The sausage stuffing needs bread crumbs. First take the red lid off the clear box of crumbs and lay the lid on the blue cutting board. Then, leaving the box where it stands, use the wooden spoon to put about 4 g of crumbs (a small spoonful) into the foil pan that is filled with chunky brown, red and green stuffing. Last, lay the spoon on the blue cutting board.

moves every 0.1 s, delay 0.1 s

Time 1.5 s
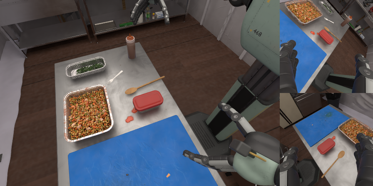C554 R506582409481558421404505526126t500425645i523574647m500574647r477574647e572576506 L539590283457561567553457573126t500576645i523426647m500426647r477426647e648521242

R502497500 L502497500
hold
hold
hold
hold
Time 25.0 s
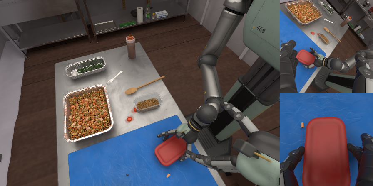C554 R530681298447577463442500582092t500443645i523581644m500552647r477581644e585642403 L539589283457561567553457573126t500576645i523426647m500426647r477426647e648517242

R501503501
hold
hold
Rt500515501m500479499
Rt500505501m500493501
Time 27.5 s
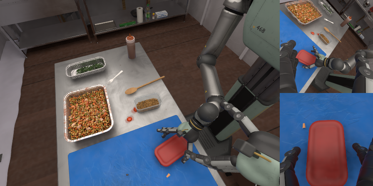C554 R531677299447576463442500582119t500430645i523600632m500567647r477600632e585642404 L539589283457561567553457573126t500576645i523426647m500426647r477426647e648517242

R504482504
R503490503
hold
hold
hold
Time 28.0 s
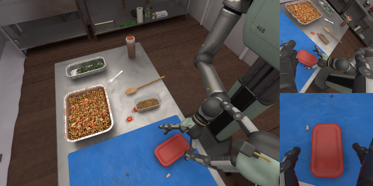C554 R532670300447576463442500582119t500430645i523600632m500567647r477600632e580640404 L539589283457561567553457573126t500576645i523426647m500426647r477426647e648517242

Ri500503498r500503498
Rt500498500i500496503m500502500r500496503
Rt500496500i500488508m500505500r500488508
Rt500495500i500479513m500506500r500479513
Rt500496500i500478512r500478512
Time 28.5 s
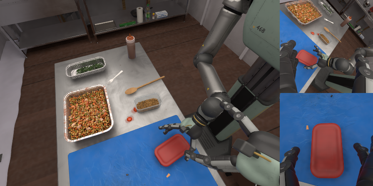C554 R532670300447576463442500582126t500428645i523593637m500571647r477593637e580640404 L539589283457561567553457573126t500576645i523426647m500426647r477426647e648517242

Rm500502500
hold
hold
hold
Re494499503
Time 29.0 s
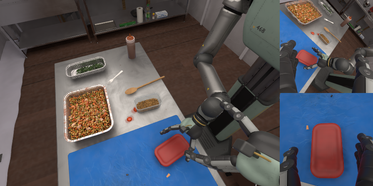C554 R532670300447576463442500582126t500424645i523575646m500574646r477575646e580640404 L539589283457561567553457573126t500576645i523426647m500426647r477426647e648517242

R500498501e484496507
Re479494510
Re480494510
R501500502e483494509
Re485494507
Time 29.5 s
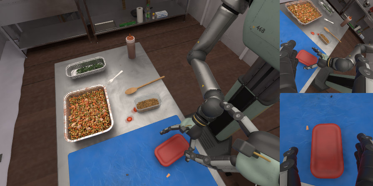C554 R532670300447576463443500582126t500424645i523574646m500574646r477574646e571638408 L539589283457561567553457573126t500576645i523426647m500426647r477426647e648517242

Re487494506
Re488494505
Re489494503
Re490494502
Re489494500
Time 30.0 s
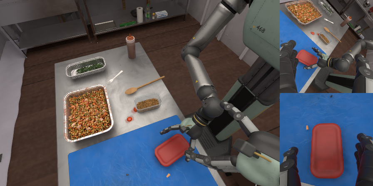C554 R532670300447576463443500582126t500424645i523574646m500574646r477574646e562634411 L539589283457561567553457573126t500576645i523426647m500426647r477426647e648517242

R500498502500499500500t500503500i500497500m500497500r500497500e491495501
R499497505500497500500t500506500i500493500m500493500r500493500e496498504
R497496508501495500500t500509500i500491500m500491500r500491500e500501509
R495494513501492501500t500510500i500490500m500490500r500490500
R492493518502489502500t500510500i500490500m500490500r500490500
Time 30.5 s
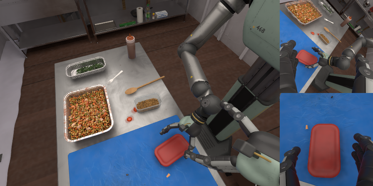C554 R531669302449576461438499579116t500432645i523566647m500566647r477566647e558631414 L539589283457561567553457573126t500576645i523426647m500426647r477426647e648517242

R490491523502485503500t500508500i500489500m500489500r500489500
R488489525502483503500t500506500i500489500m500489500r500489500
R487488527503483503500t500506500i500488500m500489500r500488500
R487488527503482504500t500507499i500488500m500488500r500488500e518511516
R487488527503482504500t500508499i500488500m500488500r500488500e513507511
